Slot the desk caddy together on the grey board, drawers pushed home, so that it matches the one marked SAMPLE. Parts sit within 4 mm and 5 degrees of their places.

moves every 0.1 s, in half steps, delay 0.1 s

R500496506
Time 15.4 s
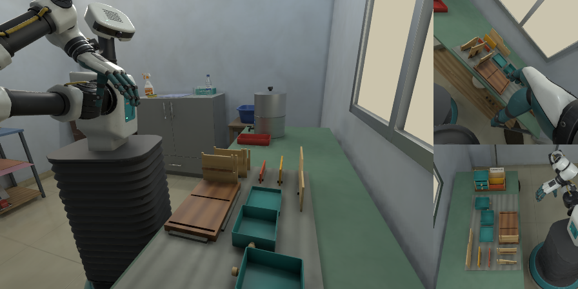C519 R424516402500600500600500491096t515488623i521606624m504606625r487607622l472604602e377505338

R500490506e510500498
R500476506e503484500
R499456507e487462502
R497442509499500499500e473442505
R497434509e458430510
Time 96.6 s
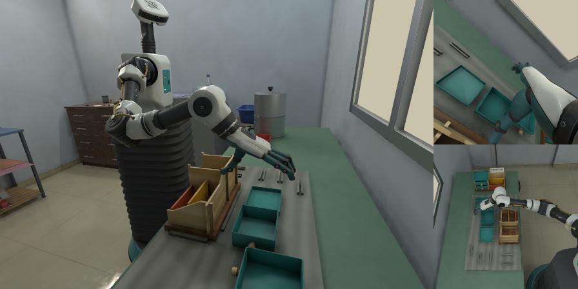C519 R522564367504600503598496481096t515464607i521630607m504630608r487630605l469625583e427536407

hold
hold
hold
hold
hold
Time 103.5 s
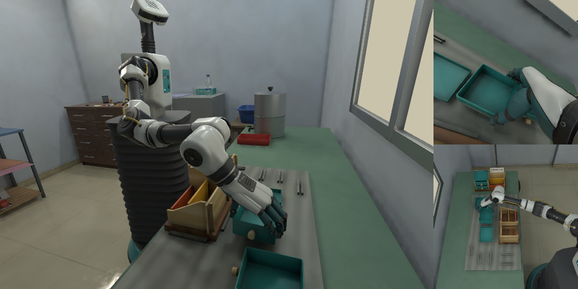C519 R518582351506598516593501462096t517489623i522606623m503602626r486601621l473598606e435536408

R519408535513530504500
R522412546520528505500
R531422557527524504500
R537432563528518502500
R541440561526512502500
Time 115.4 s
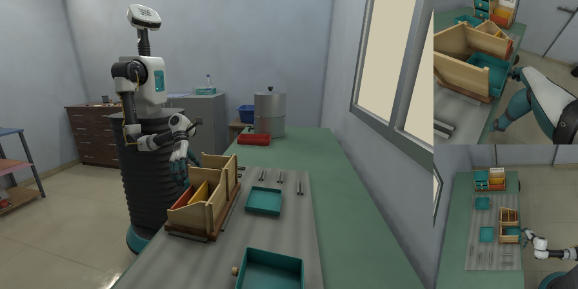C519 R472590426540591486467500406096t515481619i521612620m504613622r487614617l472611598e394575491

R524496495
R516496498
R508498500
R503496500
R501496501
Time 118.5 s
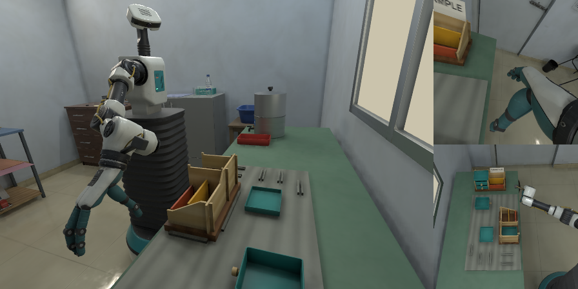C519 R436579341522597487439503421096t515481619i521612620m504613622r487614617l472611598e397538436

hold
hold
hold
R499494504
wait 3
B500499501
B503493509
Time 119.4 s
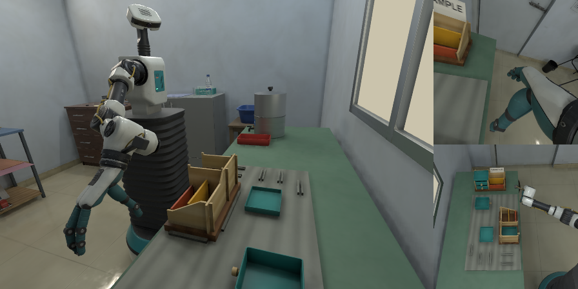C519 R436579341521597486439502421096t515481619i521612620m504613622r487614617l472611598e397538437

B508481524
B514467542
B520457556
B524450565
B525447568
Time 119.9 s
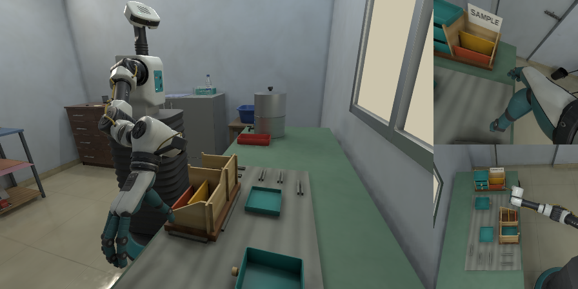C519 R471579330524597490452503412096t515481619i521612620m504613622r487614617l472611598e418538419

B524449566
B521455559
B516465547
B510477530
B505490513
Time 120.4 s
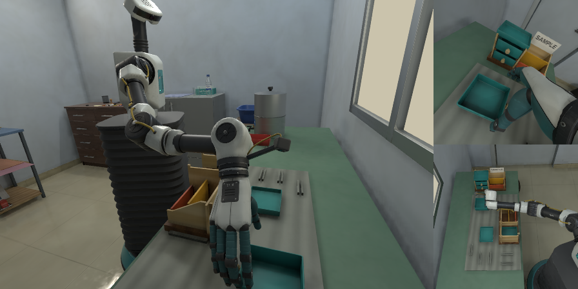C519 R514580324524597495469503405096t515481619i521612620m504613622r487614617l472611598e442538403

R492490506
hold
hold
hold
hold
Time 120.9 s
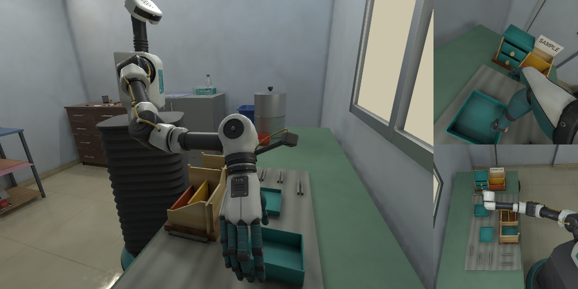C519 R516578325525597494470502405096t515481619i521612620m504613622r487614617l472611598e446538401

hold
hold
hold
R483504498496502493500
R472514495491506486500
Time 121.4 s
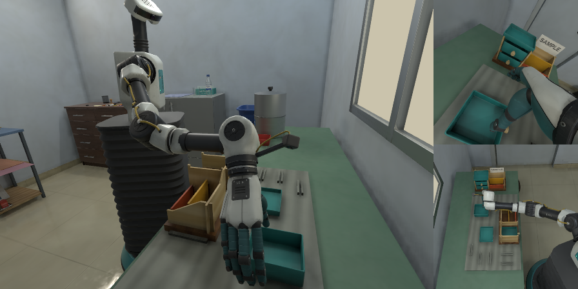C519 R516579325525597494470502405096t515481619i521612620m504613622r487614617l472611598e446538401

R470524494491506486500
R480522498494504492500
R492514500
R497504503499500499500
hold
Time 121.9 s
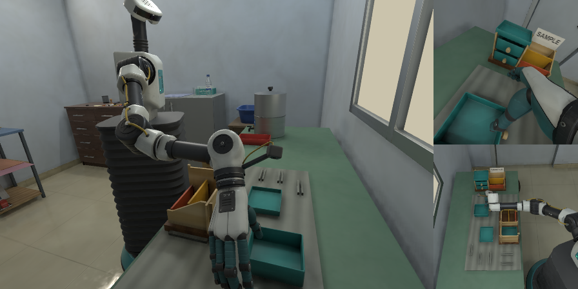C519 R512584323532594488467500406096t515481619i521612620m504613622r487614617l472611598e437540399

R497496503
hold
R500496508
R505496521
R511496538
R517496552500498500500
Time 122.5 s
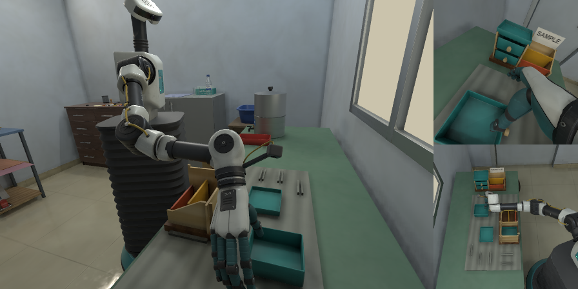C519 R513584325532594488467500406096t515481619i521612620m504613622r487614617l472611598e436540399

R520496558
R520496558
R515496548
R512496536
R508498524
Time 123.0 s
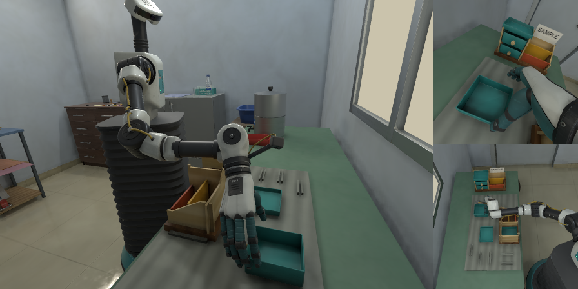C519 R517584338532594488467500405096t515481619i521612620m504613622r487614617l472611598e436544402

hold
hold
hold
R499510501t500505503i500495503m500494503r500495503l500496503
R499524501
R499532501t500506503i500494503m500494503r500495503l500496503
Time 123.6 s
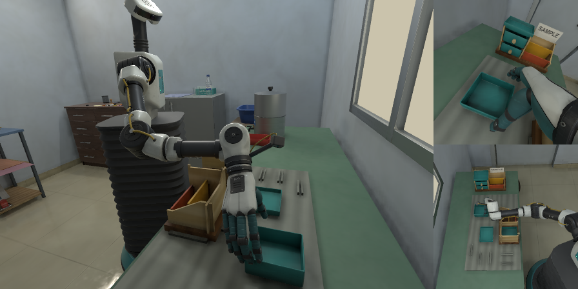C519 R518585340532594489467500405096t515481620i521612621m504612622r487613618l472610598e437546404

R499528501t500507502i500494502m500495501r500495502l500494504
R499520501t500506502i500495502m500495501r500495501
R497510503t500502500i500497501m500496500r500495501l501496503
Rt500498499i500502499m500499500r500494500l501496502
Rt500509502i499496501m500497500r500496500l500498501
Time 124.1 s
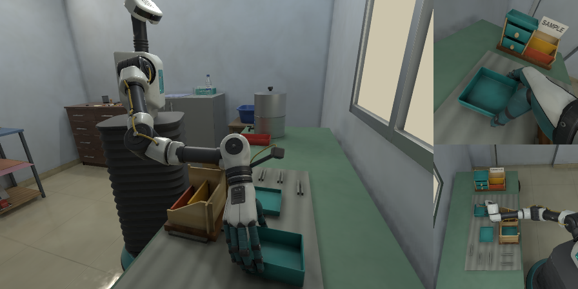C519 R518591339532594488467500405096t515487623i522606624m504604625r488605621l472602604e438548406

R499502501t500522504i499491503m500495501
Rt500531504i499485504m500491501r500495501
Rt500529504r500493501
Rt500532504i499479504m500486500l500496502
hold
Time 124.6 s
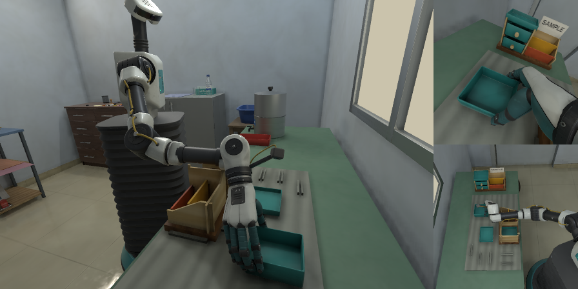C519 R518592340532594488468499405096t516490623i521606624m504603625r487603621l472600605e438549407

Ri500488503l501500500
R497500503500500500500t500528505
Rl500502499
Rm501488500
Rr500495501
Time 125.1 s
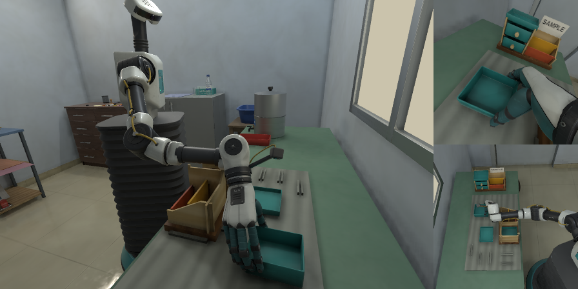C519 R518592340533594489468500405096t517487623i521604624m503602625r487602621l473599605e437548406

Rt498529504
hold
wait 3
R499496501
R499490501
R499478501
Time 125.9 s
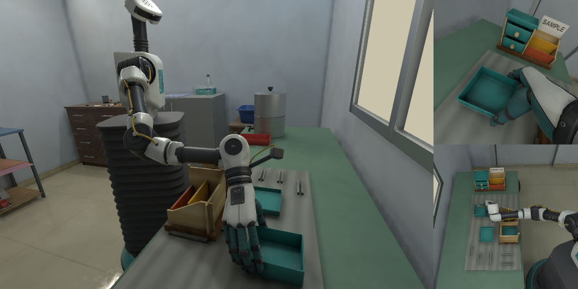C519 R518592340533594489468500405096t516488623i521604624m504602625r487602621l472599605e437548406

R499464501
R493452499499500504500
R487444493500500508500
R483434481503498514500
R478428471505494518500
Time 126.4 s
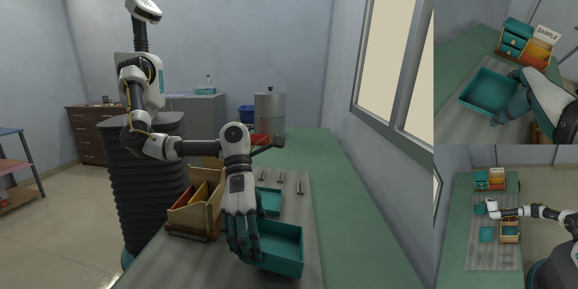C519 R517583338529595489468499405096t516488623i521604624m504602625r487602621l472599605e437545403

R475428465503490517500
R474436470503490511500
R470448480502492504500
R470460488499496501500
R479476496
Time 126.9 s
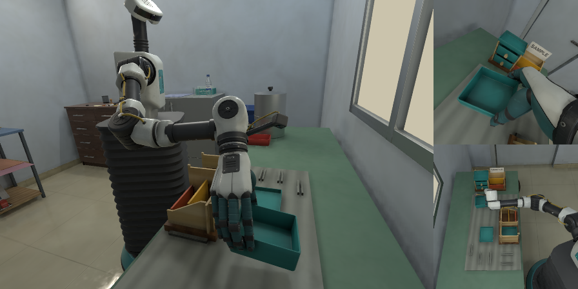C519 R510568331520598493475498403096t516488623i521604624m504602625r487602621l472599605e432531393

hold
hold
hold
hold
hold
B494504496
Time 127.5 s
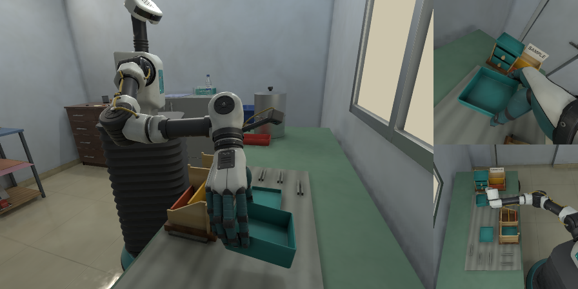C519 R509567331520598493475498403096t516488623i521604624m504602625r487602621l472599605e431530392

B482510490
B469517483
B459523478
B451528473
B446531470
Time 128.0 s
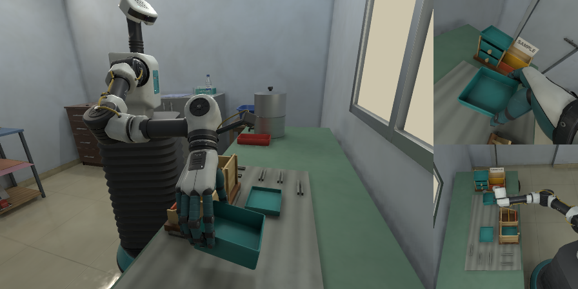C519 R491567332519598492470498405096t516488623i521604624m504602625r487602621l472599605e413528396

B446532469
B448531470
B454527473
B462522478
R504500498500500500500 B472516484
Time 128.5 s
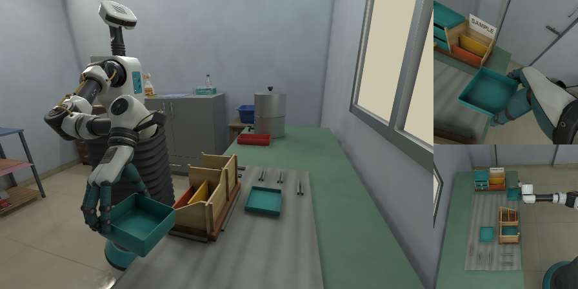C519 R440566342519598489460498409096t516488623i521604624m504602625r487602621l472599605e370530416

B485508492
hold
hold
hold
hold
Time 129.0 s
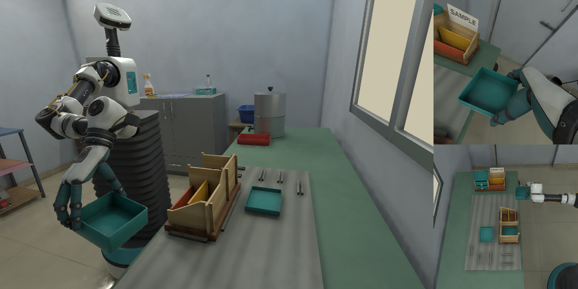C519 R431567344518598489458498409096t516488623i521604624m504602625r487602621l472599605e366531418

hold
hold
R497496503
hold
hold
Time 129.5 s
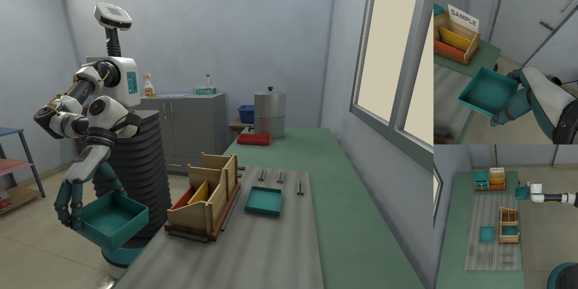C519 R431567344518598489458498409096t516488623i521604624m504602625r487602621l472599605e365530418

hold
R497494506
R499494521497502503500
R500494541496502507500
R503494566495502511500
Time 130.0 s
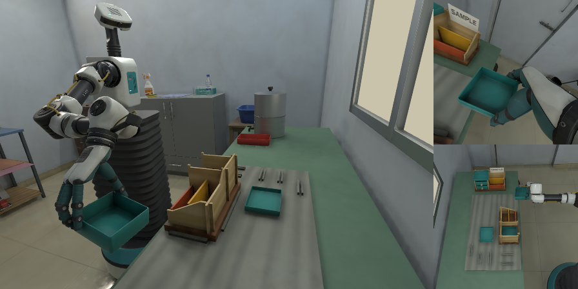C519 R431567345518598489457497410096t516488623i521604624m504602625r487602621l472599605e365530418

R506496583496500513500
R511502599499496516500
R518506608500492514500
R524508614503488508500
R527506614504486501500
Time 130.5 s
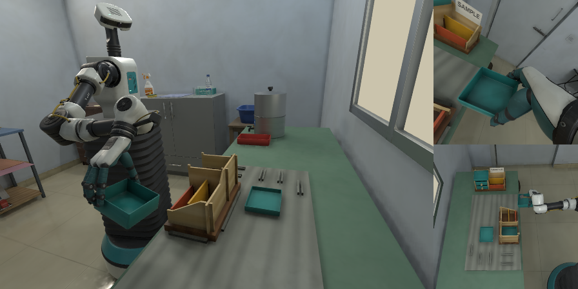C519 R433568365507599486460490409096t516488623i521604624m504602625r487602621l472599605e365538423

R525504613507484490500
R523504615505484480500
R520504616505486472500
R518506617505486469500
R521504614504488470500
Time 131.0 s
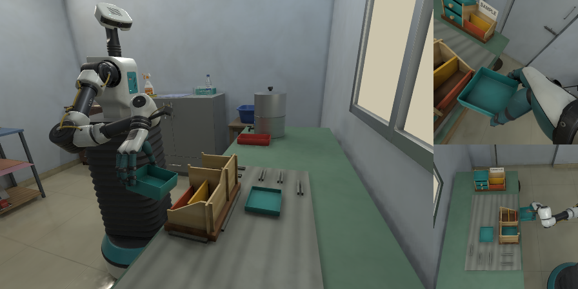C519 R440570393518598490470496405096t516488623i521604624m504602625r487602621l472599605e361548430

R524502611502488474500
R526498600500492483500
R527496579498494493500
R528500549497498500500
R527502521497498500500
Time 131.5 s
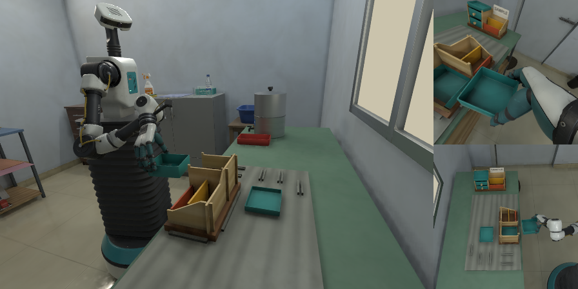C519 R446570418536593493478501402096t516488623i521604624m504602625r487602621l472599605e366567454

R518502504
hold
R500498503
hold
hold
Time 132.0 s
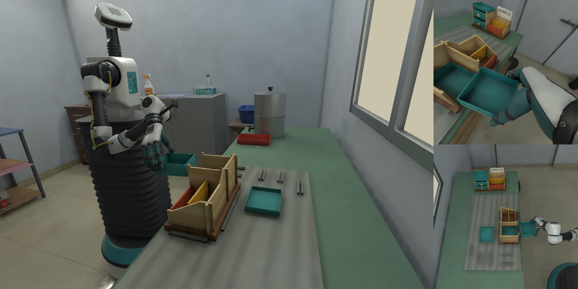C519 R450571420536593492479500402096t516488623i521604624m504602625r487602621l472599605e371570461

R508496500
R516498498
R521498495500502500500
R518498495
R513496493
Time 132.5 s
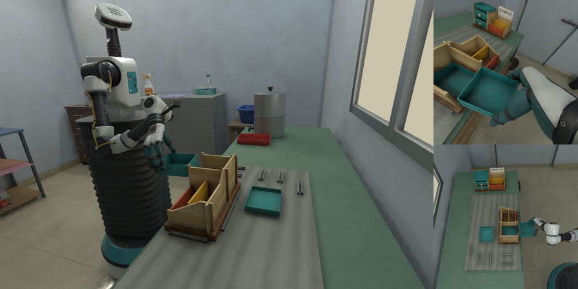C519 R452571420536593492479500402096t516488623i521604624m504602625r487602621l472599605e374570462

R505496491
R508496491
R515496495
R520496502500506500500
R521496509500514500500
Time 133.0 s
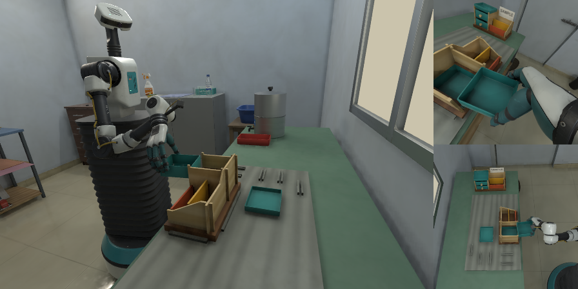C519 R456572417536593492478500402096t516488623i521604624m504602625r487602621l472599605e377570461

R522496512500516500500
R517496511500514500500
hold
R502496504
hold
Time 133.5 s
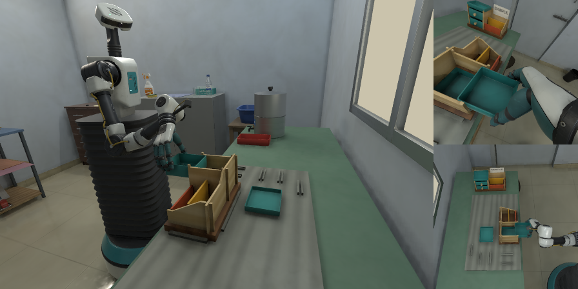C519 R460571419535593489468500405096t516488623i521604624m504602625r487602621l472599605e386570468

hold
R518500495499500499500
R537502491
R549502486499500499500
R546500486
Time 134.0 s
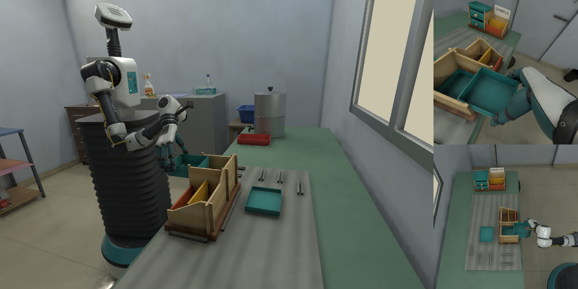C519 R463572417535593488468500405096t516488623i521604624m504602625r487602621l472599605e389569468

R536500488
R522500494
hold
R501498501
hold
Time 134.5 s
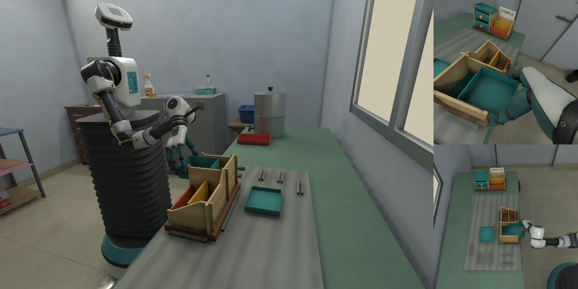C519 R472573415535593488468500405096t516488623i521604624m504602625r487602621l472599605e396567468

hold
R499498501t499514503i500494502m500494500r500497501
Rt500501500i500499500m500500501r500500501
Rt500498499i500502499m500502500r500502500l500502499
Rt500497499i500503499m500504500r500504500l500503498
Rt500493497i500509495m500510496r500511496l500507495
Rt499492496i500508496l500507495
